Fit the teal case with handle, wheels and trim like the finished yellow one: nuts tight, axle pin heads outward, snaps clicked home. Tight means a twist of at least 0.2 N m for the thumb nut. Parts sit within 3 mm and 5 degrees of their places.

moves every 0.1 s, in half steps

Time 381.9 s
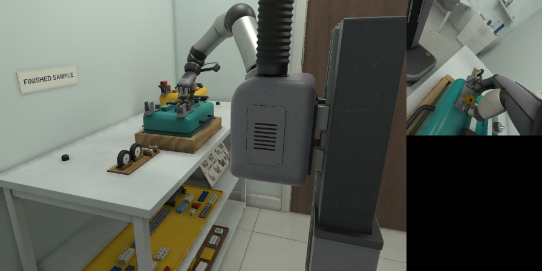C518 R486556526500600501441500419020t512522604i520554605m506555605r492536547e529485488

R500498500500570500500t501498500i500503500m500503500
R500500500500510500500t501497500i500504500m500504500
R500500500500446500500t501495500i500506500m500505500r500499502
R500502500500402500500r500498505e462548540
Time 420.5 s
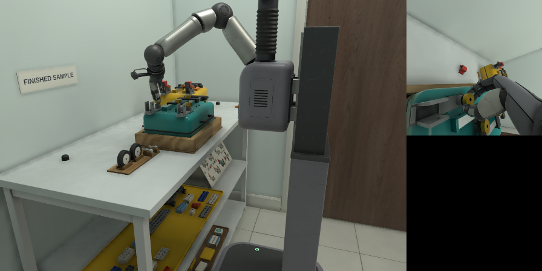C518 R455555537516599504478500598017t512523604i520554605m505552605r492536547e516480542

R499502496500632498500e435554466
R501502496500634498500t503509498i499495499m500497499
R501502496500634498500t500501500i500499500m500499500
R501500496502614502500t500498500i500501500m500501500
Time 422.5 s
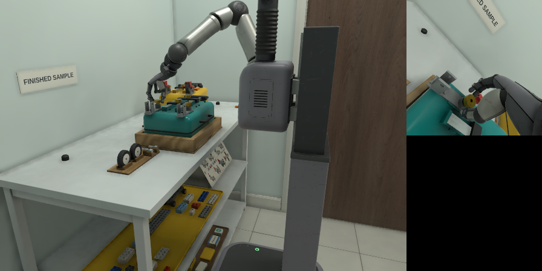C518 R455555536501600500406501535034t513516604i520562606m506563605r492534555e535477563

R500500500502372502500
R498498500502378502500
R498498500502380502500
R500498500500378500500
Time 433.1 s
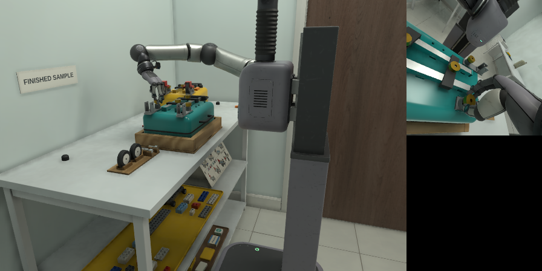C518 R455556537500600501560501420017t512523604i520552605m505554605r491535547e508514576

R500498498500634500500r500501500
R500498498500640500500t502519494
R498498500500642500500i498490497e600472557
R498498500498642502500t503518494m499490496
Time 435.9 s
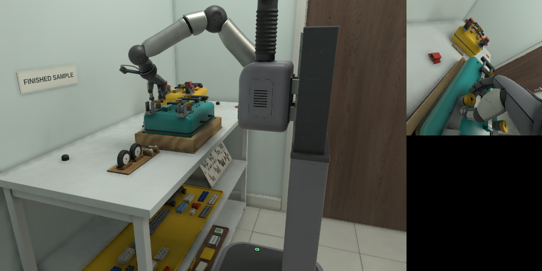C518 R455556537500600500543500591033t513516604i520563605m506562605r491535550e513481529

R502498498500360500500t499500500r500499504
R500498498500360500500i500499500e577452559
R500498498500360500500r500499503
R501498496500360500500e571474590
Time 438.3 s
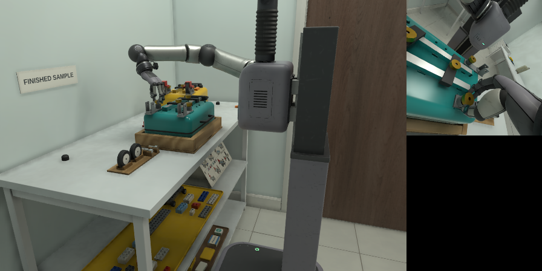C518 R455556536500600500572500431022t512522604i520557605m506555606r491534556e505515573

Rt501511497i499493498m500495497r500500499
Rt503524491i498486496m499488494r500500497
Rt504533484i498481493m499484491
Rt503529487i498484494m499486493r500500498
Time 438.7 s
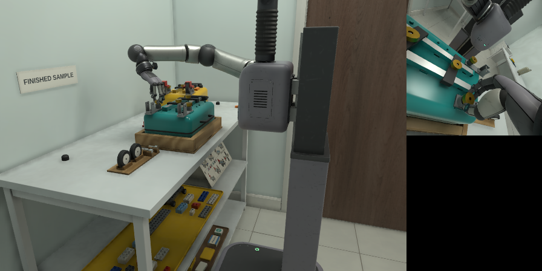C518 R455556537500600500573500431017t513525604i520556605m505553604r491534553e505515573

Rt502521492i498488496m500490496r500500498
Rr500500498
Rt502520492m500491496r500500498
Rt502519493i498489497m500491496r500500498
Rt502518493r500501498
Rt501517494i498490497m500492497r500501498
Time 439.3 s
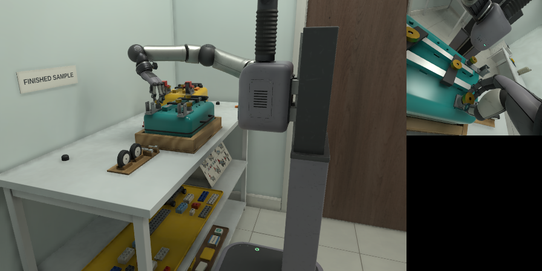C518 R455556537500600500573500431017t513525604i521556605m505553604r491534549e505515573

R502498498500508500500r500501498
R502498498500544500500t501518494
R502498498500586500500
R502498498500620500500t503519493i498489497r500501499
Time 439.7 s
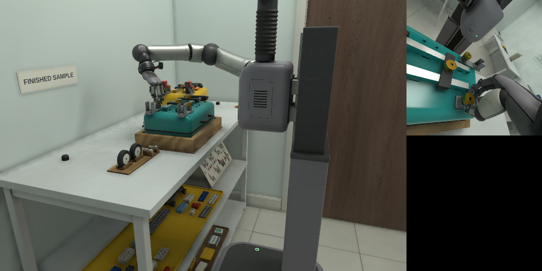C518 R455556537500600501557501418017t511525604i520556605m505553605r491535548e509515577

R500498498500634500500e592486576
R500498498500638500500t506521492i498488496m500491496
R500498498500640500500t506524490i498486495m500489495
R501498496498640502500t506525489
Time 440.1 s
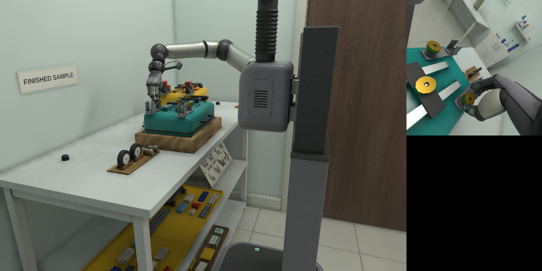C518 R455556537501600502473502404016t510525604i521555605m505553604r491536547e524511588

R501498496498640502500t506527488i497485495m499488495e585440515
R501498494498634502500t507527488m499489495
R499498494498628502500t507525489i497486495
R499498492498624502500t507524490i498487496m500491496
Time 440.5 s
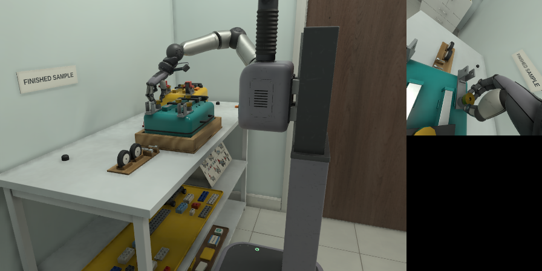C518 R455556537501600501414501449016t510525604i520555605m505552604r491536547e536499587

R499498494500622502500t507523491i498488496m500492497
R498496498500624502500t507522491
R498496500500630502500t507522492i498489496m500493497
R498496500502638502500t507521493i498489497
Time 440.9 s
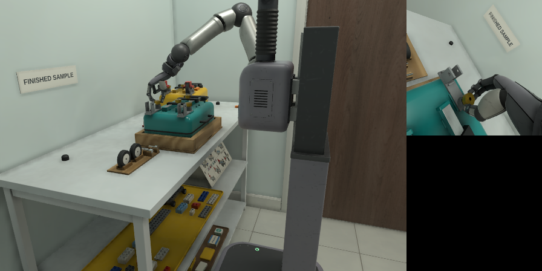C518 R455556536501600499401501517016t511524604i520555605m505552604r491536547e538477565

R498496500502642502500t507520493
R496496497504642503500e450478349
R496498497504642503500m500494498
R497498495502642500500
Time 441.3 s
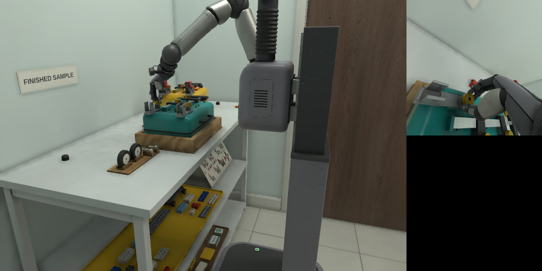C518 R455556537500600500444500583017t512524604i520555605m505552604r491536547e531470539

R499498496500640500500e424536423
R497498495500640498500t505519493i499490497m500495498e418550457
R499498496500640498500t505519494i499491497m500496498e413558486
R499498496500640498500t503511497i499495498m500498499
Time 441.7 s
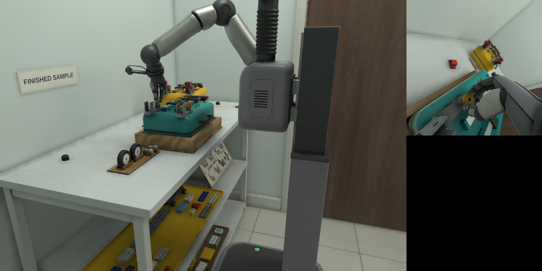C518 R455556537499600500521500598017t511523604i520554605m505552605r491536547e518477530

R498498498500640498500t501501500i499500500m500499500e423566498
R498498498500620498500t501499500i500502500m500501500
R501500496498578498500t502498500i500503501m500503500
R503500496498518498500t502498499i500505500m500503499
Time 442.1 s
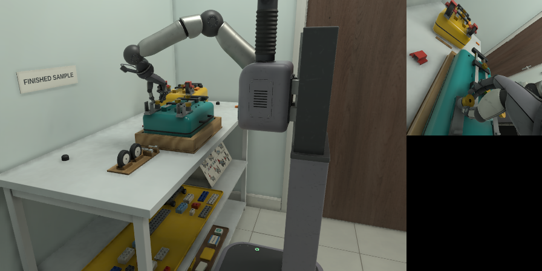C518 R455556537499600500574500568023t510520604i520557605m505555605r491536547e508486530

R505500495498452498500t502495500i500507500m500508500r500499502e520478500
R505500497500402500500t502496500i500504500r500499504
R503498496500374500500i500502500r500498505e563444513
R503498496500362500500t501499500i500501500r500499505
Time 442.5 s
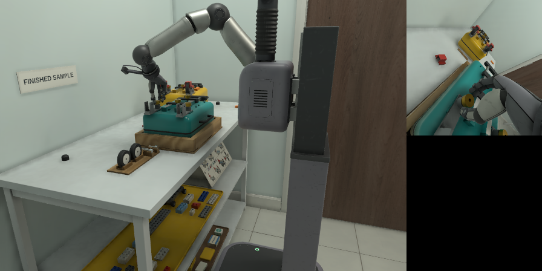C518 R455556537500600500530500595033t513516604i519562605m505562605r491534551e513481530

R501498496500360500500r500499504e575450544
R500498498500360500500t500501500r500500503
R500498498502360500500e573466578
R500498498502360500500
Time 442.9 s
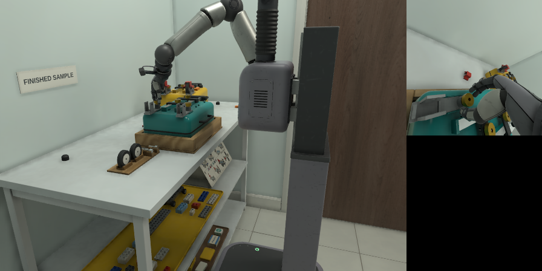C518 R455556537500600500452500588033t513516604i520562605m505562605r491534555e526473539

R501500496500360500500
R503500496500360500500e558516628
R503500496500362500500
R500500498500364502500e536574663
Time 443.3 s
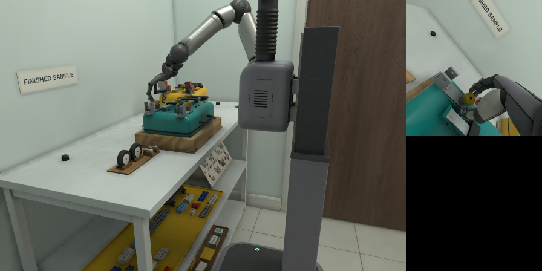C518 R456556536501600500403501526033t513517604i519562605m505562605r491534555e536474558

R500500500500372502500
R500500502500378502500
R500498502500380502500
R500498502500380502500
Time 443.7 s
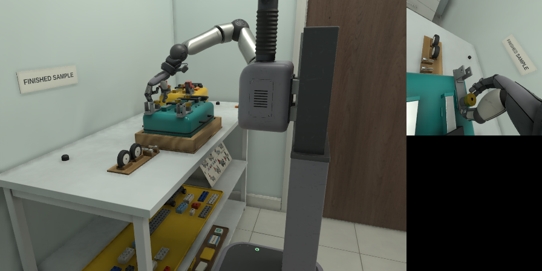C518 R456556536501600500410501457033t513517604i520562605m505562605r491534555e538491582

R500498502500374502500
R500498500500366502500e443602532
R500498498500360502500
R500498498498358502500
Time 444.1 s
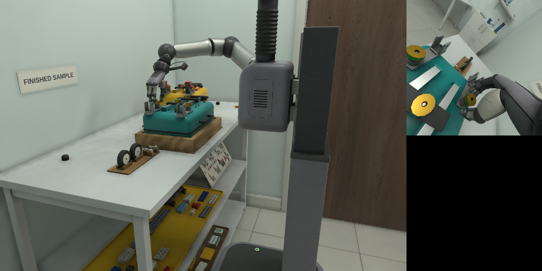C518 R455556537501600501454502411033t513517604i519562605m505562605r491534555e530508590

R501498496498358502500
R501498496498358502500t500501500i500499500m500499500
R501498496498358500500t500504500i500495500m500495500e401526429
R501498496498360500500
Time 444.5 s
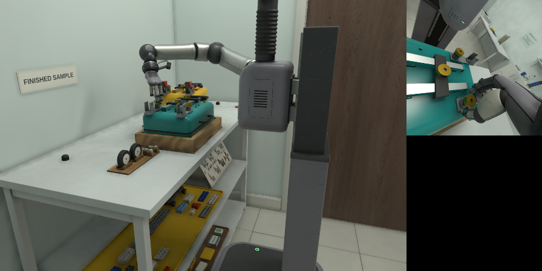C518 R455556537500600500542501409028t513519604i520560605m505559605r491534555e514514582

R501500496498392500500t500504500i500495500m500495500
R503498496500436500500t500503500i500495500m500495500
R502498498t500503500
Rt500504499i500499499m500499499
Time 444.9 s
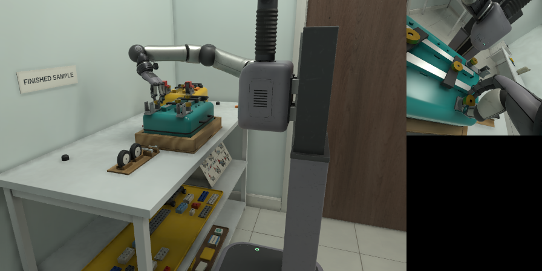C518 R455556537500600500573500431021t513521604i520554605m505555605r491534555e506515574

Rt501515496i499495498m500495497r500500498
Rt501519494i499493497m500492496
Rt501519494i499493498r500500498
Rt501521493i499491498m499490496r500500498
Rt501522492i499491497r500500498
Rt501523491i499490497m500489495r500500498
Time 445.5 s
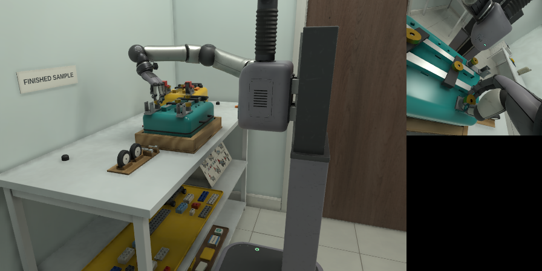C518 R455556537500600500573500431017t514524604i519553604m505554604r491534552e506515573

Rt501524490i499490496m500488495r500500498
Rt501525490r500500498
Rt501526489i499489496r500501498
Rt501529487i498488495m500486494r500501498
R503498496500512500500t501528487r500501498
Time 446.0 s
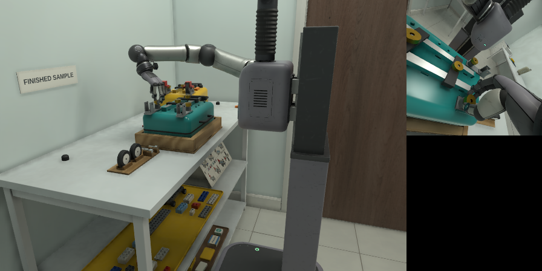C518 R455556537500600500573500431016t514524604i520552604m505554604r491535549e506515573

R503498496500552500500t501527488m500487494
R503498496500594500500t501526488i499489496r500501499
R503498496500624500500t501525489i499490496e580490573
R500498498500636500500t502524490i499490497m499488495
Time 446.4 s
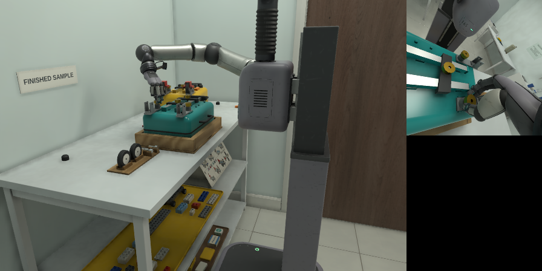C518 R455556537499600501538501407016t513525603i520552604m505554604r491536547e513514581

R500498498500638500500i498491497
R500498498498640500500t503523491
R500498500498640500500e594456533
R498498500498638502500
